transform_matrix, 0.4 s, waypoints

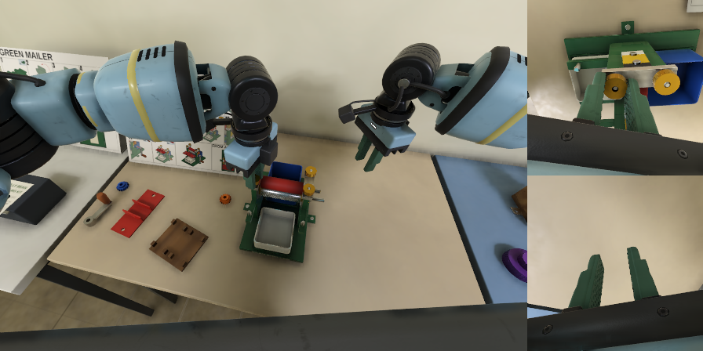R 514 -260 972, 0 0 -100, 98 22 0, 28. L 472 1 973, 0 0 -100, 85 -53 0, 22. Base. Head -3 50. Camera 172 -4 1347, 64 -3 -77, -5 -100 0
right matrix: -0.221 0.975 -0.002 0.514 0.975 0.221 -0.003 -0.260 -0.002 -0.002 -1.000 0.972; gripper: 0.028
left matrix: 0.534 0.845 -0.002 0.472 0.845 -0.534 -0.001 0.001 -0.002 -0.001 -1.000 0.973; gripper: 0.022
base: 0.000 0.000 0.000
head: -0.049 0.880

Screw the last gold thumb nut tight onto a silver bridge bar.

right matrix: -0.208 0.978 -0.002 0.514 0.978 0.208 -0.004 -0.260 -0.003 -0.003 -1.000 0.971
left matrix: 0.995 0.099 -0.002 0.473 0.099 -0.995 0.001 0.002 -0.002 -0.001 -1.000 0.974; gripper: 0.000
